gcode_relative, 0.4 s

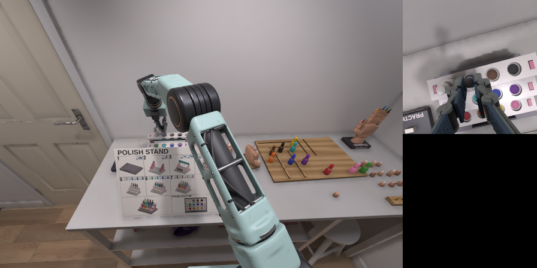R 685 314 192, 31 1 -95, 1 -100 -1, 14. Base. Head -2 40. Camera 5 132 713, 76 -3 -65, -3 -100 0

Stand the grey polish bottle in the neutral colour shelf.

G91 G1 X-0.8 Y0.0 Z-4.0 A0.0 B0.0 C0.0 S8.8
